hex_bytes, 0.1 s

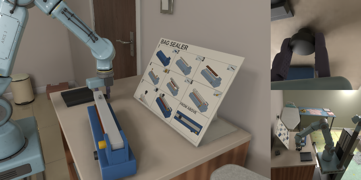R -129 372 788, -1 100 -1, 88 1 48, 35. Base. Camera 398, -1 40 92, 100 2 0

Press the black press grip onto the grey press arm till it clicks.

7E67F974A800800800FFB800800800
